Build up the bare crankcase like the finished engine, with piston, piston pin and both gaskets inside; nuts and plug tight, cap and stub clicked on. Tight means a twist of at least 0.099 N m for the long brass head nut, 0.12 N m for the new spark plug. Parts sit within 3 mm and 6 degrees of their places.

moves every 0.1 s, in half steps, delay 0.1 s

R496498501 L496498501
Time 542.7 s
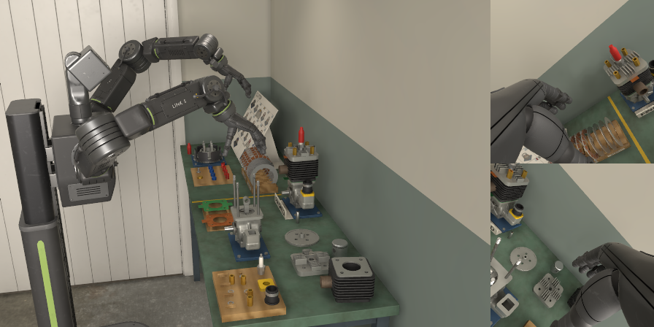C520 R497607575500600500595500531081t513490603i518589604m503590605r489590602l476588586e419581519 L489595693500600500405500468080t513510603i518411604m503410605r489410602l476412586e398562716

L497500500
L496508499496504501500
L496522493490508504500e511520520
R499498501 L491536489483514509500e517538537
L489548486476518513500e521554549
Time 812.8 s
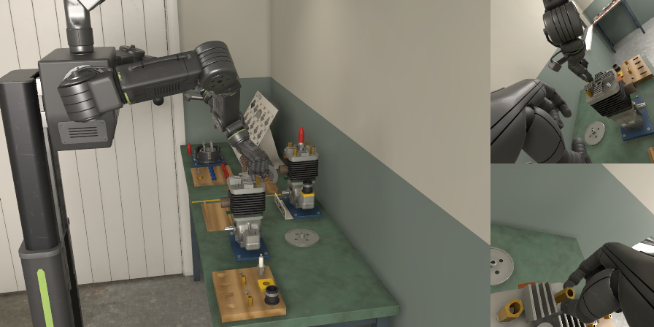C520 R507636598504600498584496446005t508527604i515550606m505538553r491536547l482535542e480546552 L479616658517595474449531580018t514482590i514440591m505464562r492466555l482468550e394565713

R497496494500474500500t501498500i500502500
Rt502496500i499505499m500499503r500499502l500499502
R499500499t503497500m500499506r500499503l500499503
Ri498503500m500498506r500498506l501498505
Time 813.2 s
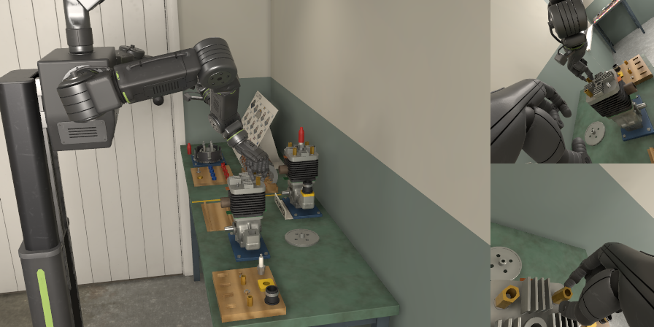C520 R507636598504600499590496456009t510524604i514554605m505537555r491535548l482534544e480545550 L479616658517595474449531580018t514482590i514440591m505464562r492466555l482468550e394565713

Rm500499506l500500503
Rt501500500m500500502r500500503l500500502
R497498497t501499501i500501500m500500502r500500502l500500501
R497492497500494500500m500500502r500500502l500500501
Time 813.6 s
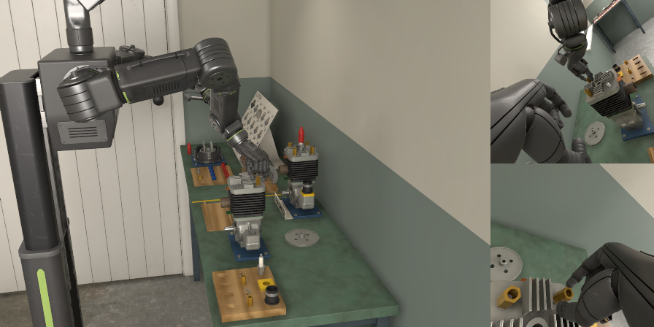C520 R507636598504600499590496456010t512523604i513556606m506536560r492534553l482534547e480545550 L479616658517595474449531580018t514482590i514440591m505464562r492466555l482468550e394565713

R499484499500486500500l500500501
R499474499500486500500r500500502l500500501
R500466497m500501501l501500501
R499472496
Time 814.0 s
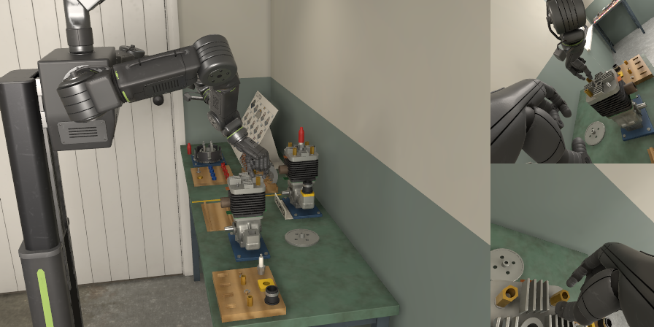C520 R507632598504600499593496462012t512522605i513557606m506536562r492534555l482533549e480542548 L479616658517595474449531580018t514482590i514440591m505464562r492466555l482468550e394565713

R499482496l501500501
hold
hold
Rl500499501
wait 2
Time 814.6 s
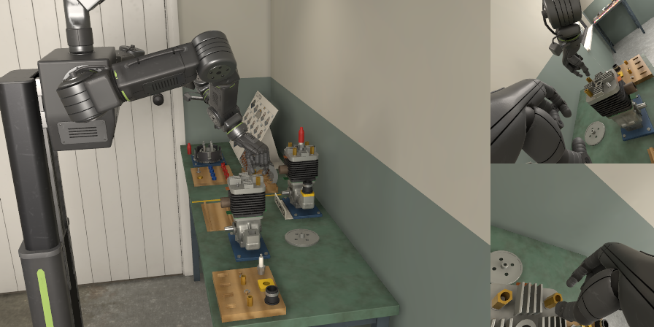C520 R507630598504600499593496462012t512522605i513557606m506537563r492534556l482532550e480541548 L479616658517595474449531580018t514482590i514440591m505464562r492466555l482468550e394565713

hold
R497500500
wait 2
R497498497
hold
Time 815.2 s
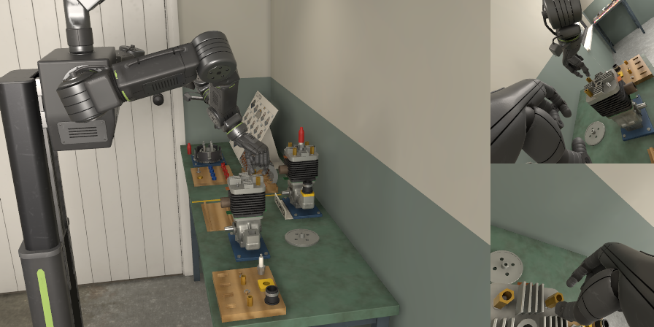C520 R507630598504600499593496462012t512522605i513557606m506537563r492534556l482532550e480541548 L479616658517595474449531580018t514482590i514440591m505464562r492466555l482468550e394565713

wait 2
Rt500494501i499507501
Rt500483501i499519501
Rt501473500i500528499
Rt501473497i501525497
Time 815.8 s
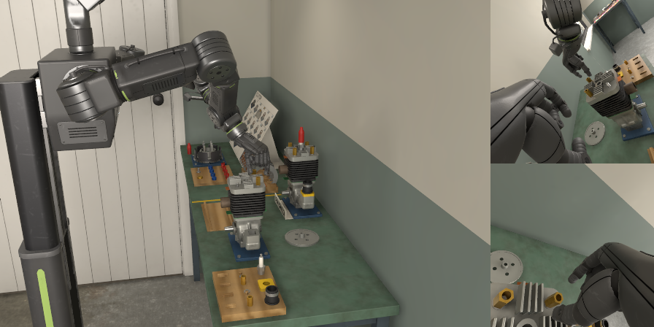C520 R507630598504600499593496462035t512508606i512574607m506537563r492534556l482532550e480541548 L479616658517595474449531580018t514482590i514440591m505464562r492466555l482468550e394565713

Ri501515497
Rt500492498
hold
hold
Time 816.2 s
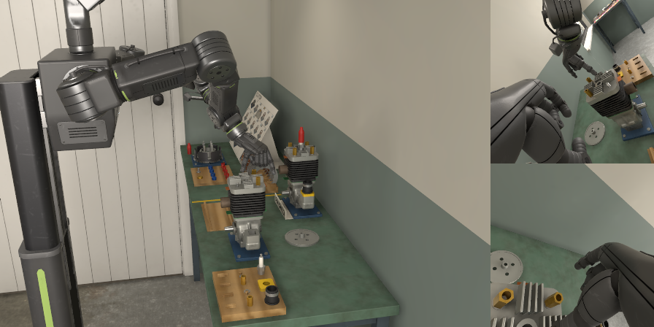C520 R507630598504600499593496462060t513490603i513589604m506537563r492534556l482532550e480541548 L479616658517595474449531580018t514482590i514440591m505464562r492466555l482468550e394565713

hold
hold
R493494473501488501500t500504501i500491500
R487494451501474501500t500508500i500485492e504486436
R480504426501462501500t500511496i500484488e507494408
